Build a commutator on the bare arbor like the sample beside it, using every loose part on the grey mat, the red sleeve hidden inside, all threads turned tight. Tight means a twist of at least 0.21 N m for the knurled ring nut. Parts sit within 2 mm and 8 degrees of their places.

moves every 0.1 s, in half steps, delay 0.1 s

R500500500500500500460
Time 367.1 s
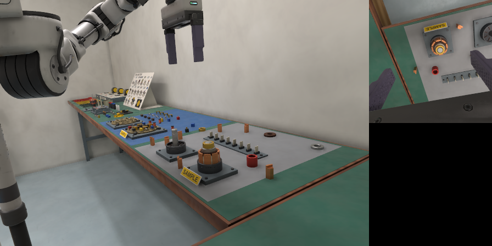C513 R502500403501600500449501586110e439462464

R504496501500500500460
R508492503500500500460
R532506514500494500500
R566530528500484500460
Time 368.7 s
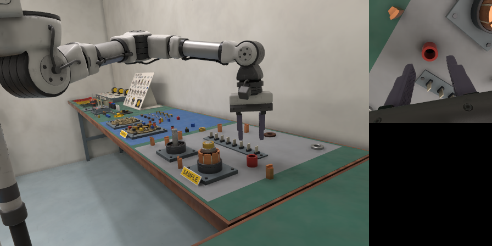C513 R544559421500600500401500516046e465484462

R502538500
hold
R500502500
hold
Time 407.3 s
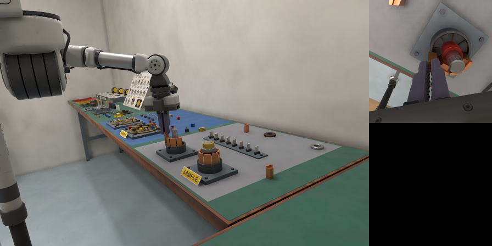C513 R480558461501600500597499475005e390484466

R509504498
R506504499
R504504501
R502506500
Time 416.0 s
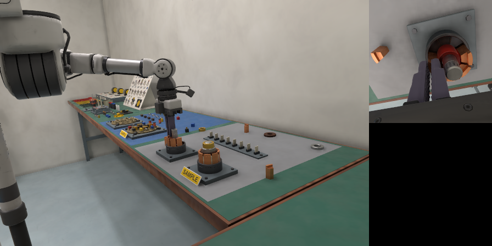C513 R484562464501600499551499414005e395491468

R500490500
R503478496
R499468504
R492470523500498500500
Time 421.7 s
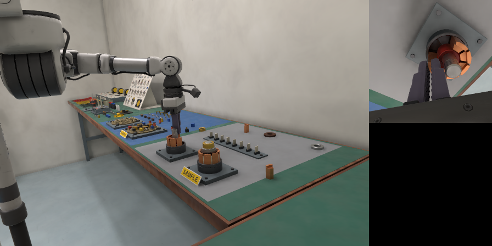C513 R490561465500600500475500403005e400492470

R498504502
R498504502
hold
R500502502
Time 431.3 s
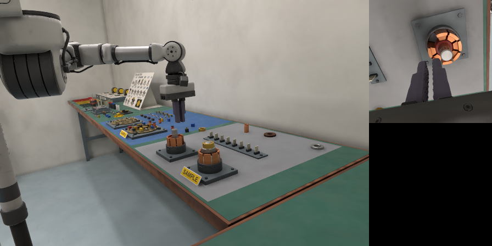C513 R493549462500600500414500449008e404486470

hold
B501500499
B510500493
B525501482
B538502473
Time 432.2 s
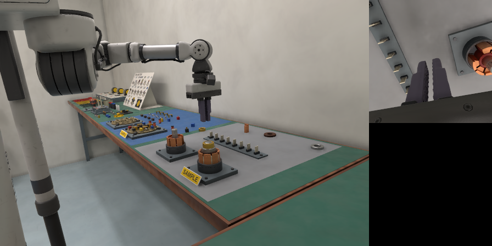C513 R519550460500600500410500457008e431486477

hold
hold
hold
hold
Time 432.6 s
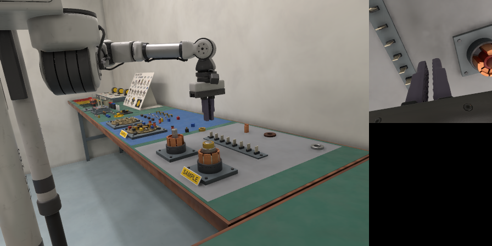C513 R518549460500600500410500457008e430486476

hold
R502486502500500500512
R510472510
R530462534500498500500
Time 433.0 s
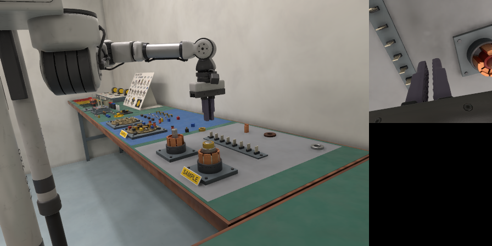C513 R518549460500600500410500457008e430486476

R550464558500496500500
R567478577500494500500
R576496587500492500500
R577512591500492500500
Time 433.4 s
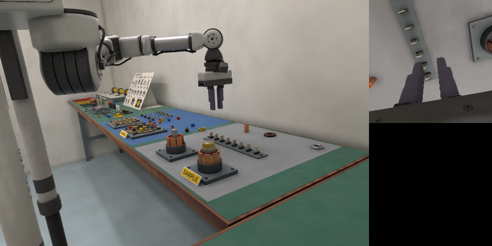C513 R530542473500600499411500454020e442484477

R577524591502492498500
R577532589502490498500
R576540587502490498500
R572552582502492498500
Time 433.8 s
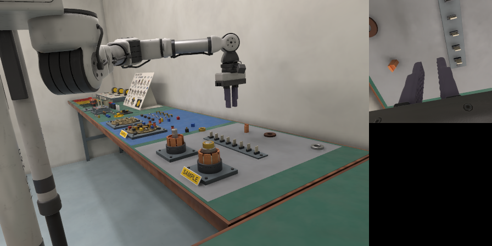C513 R544546490500600499414500449020e456487476

R567562577502494500500
R554564563502494500500
R538564546502496498500
R521552528
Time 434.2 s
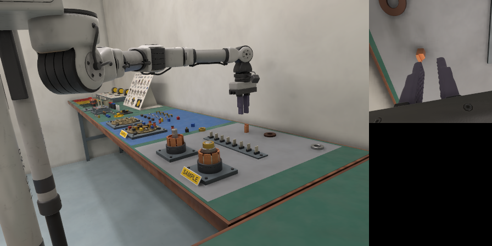C513 R558558506499600499417499445020e475495471

R510538512
R503520505
hold
hold
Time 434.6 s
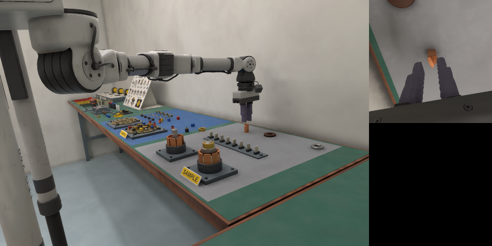C513 R561566509500600500417500444020e481500469

hold
R500504500500482500500
R498510500500468500500
R498518500500476500500
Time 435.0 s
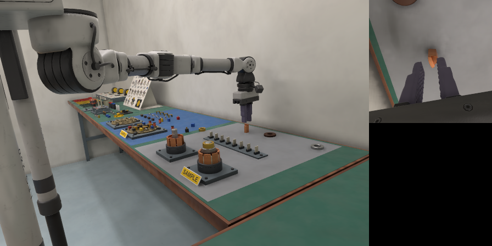C513 R561567509500600500422500437020e481500469

R498520500500492500480
R500514500
R500504500500500500500
hold
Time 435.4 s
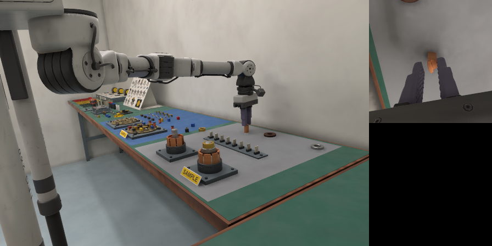C513 R561570509500600500427500432020e481502469

hold
hold
hold
R500492500
R500482500
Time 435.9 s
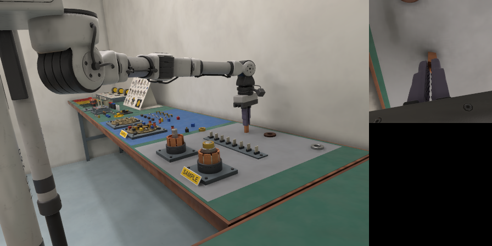C513 R561570509500600500427500432005e481502469

R493466495500502500500
R481454484500506500500
R456442463500516500500
R431436443500526500500
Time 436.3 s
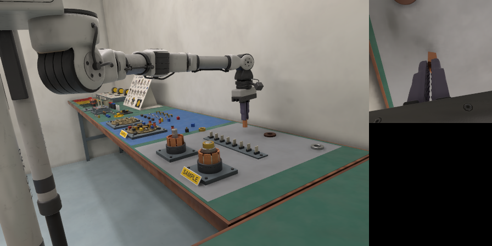C513 R558562507500600500424500434005e477498471

R413442429498536502500
R408452424498544502500
R407462422498548502500
R405468420498550502500
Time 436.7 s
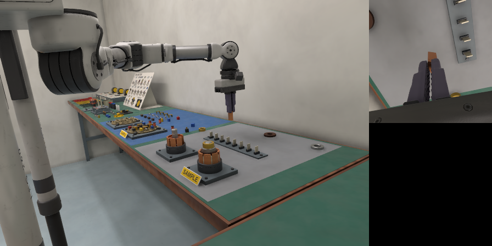C513 R540550493501600501409501458005e454489477

R403474419498552502500e401488498
R401480419498552502500e404492492
R401486419498550502500e407494487
R401492417498548502500e406500483
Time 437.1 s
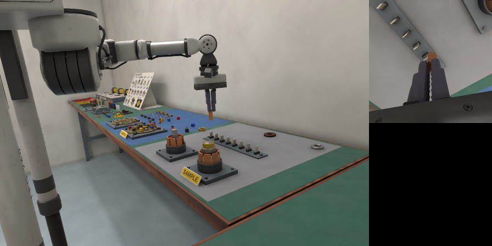C513 R520545476501600501400501494005e432486476

R403504417498542502500
R408518424500534502500
R431532443500522502500
R458542464498512502500
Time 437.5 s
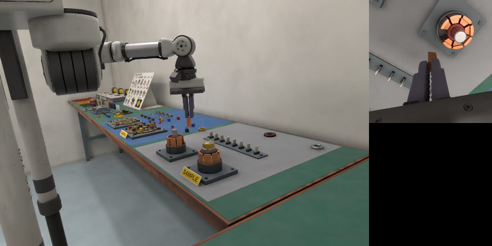C513 R499548458500600501403500523005e409487471

R482544485
R495540495498502500500
R500534498
R500526500
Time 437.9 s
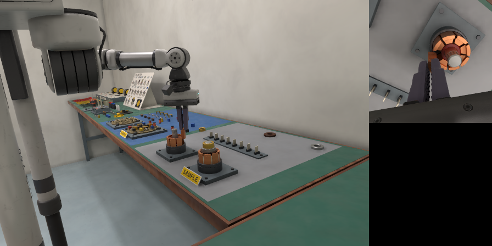C513 R496556456500600500403500525005e408491471

R500514500
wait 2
R500500500
hold
R496502501
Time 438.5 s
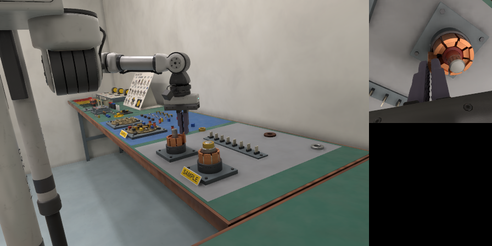C513 R496558456500600500403500525005e408493471

R491502502
R489504502
R491504502
R496506501
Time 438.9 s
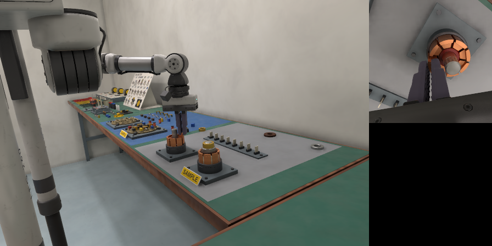C513 R495559457500600500403500525005e406493470

R500506500
R502506500
R502506500
R502508500
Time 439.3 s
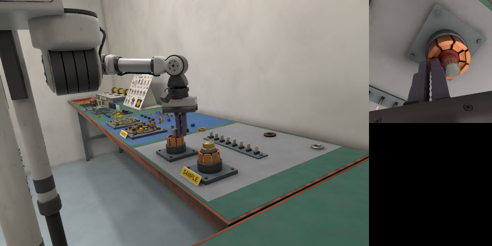C513 R494560457500600500403500525005e406493470

R502508500
hold
R500502502
R500502502
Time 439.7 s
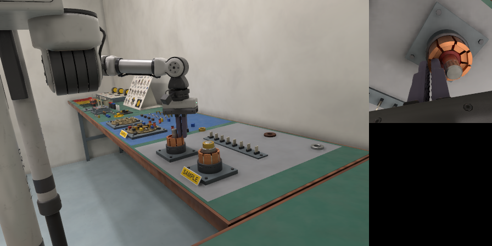C513 R495562457500600500403500525005e406494470

hold
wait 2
R500500500502500500510
R498500500502500500504
hold
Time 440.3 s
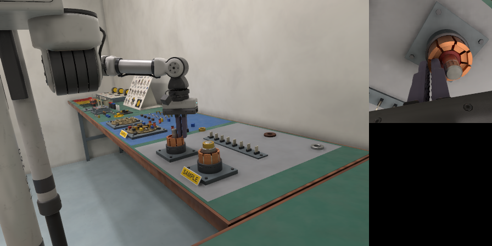C513 R495562457500600500403500525005e406494470

R500490500
R500480502
R504470509500504500500
R516466521502510498500
